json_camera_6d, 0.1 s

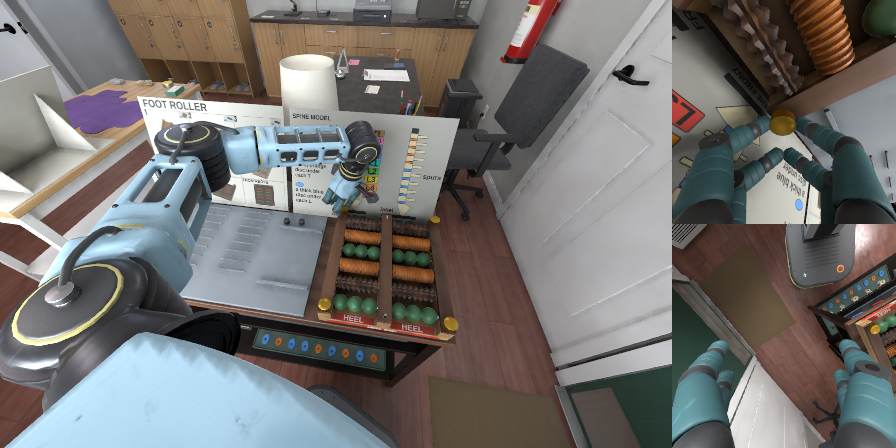R 396 205 200, 0 66 75, -74 -51 44, 112, tips 19 -66 131, 19 66 131, -19 66 131, -19 -66 131. L 7 -55 676, -21 50 84, -66 56 -50, 20, tips 18 17 131, 19 -20 131, -19 -7 127, -19 7 127. Base. Head 33 49. Camera 549, 0 -66 -75
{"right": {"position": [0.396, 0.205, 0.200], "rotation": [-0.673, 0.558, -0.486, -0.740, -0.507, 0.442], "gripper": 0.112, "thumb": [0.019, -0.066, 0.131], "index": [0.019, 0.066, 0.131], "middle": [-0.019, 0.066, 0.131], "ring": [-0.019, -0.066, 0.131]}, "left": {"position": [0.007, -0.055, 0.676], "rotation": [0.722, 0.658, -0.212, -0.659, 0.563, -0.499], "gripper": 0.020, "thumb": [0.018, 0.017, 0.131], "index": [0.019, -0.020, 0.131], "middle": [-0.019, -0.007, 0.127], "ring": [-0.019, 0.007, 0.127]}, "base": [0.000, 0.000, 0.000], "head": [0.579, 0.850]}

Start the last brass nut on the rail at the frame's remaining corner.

{"right": {"position": [0.396, 0.204, 0.200], "rotation": [-0.673, 0.558, -0.486, -0.740, -0.507, 0.443], "gripper": 0.112, "thumb": [0.019, -0.066, 0.131], "index": [0.019, 0.066, 0.131], "middle": [-0.019, 0.066, 0.131], "ring": [-0.019, -0.066, 0.131]}, "left": {"position": [0.008, -0.056, 0.678], "rotation": [0.670, 0.700, -0.248, -0.716, 0.521, -0.464], "gripper": 0.005, "thumb": [0.018, 0.009, 0.128], "index": [0.019, -0.005, 0.126], "middle": [-0.019, -0.006, 0.127], "ring": [-0.019, 0.005, 0.127]}, "base": [0.000, 0.000, 0.000], "head": [0.579, 0.850]}
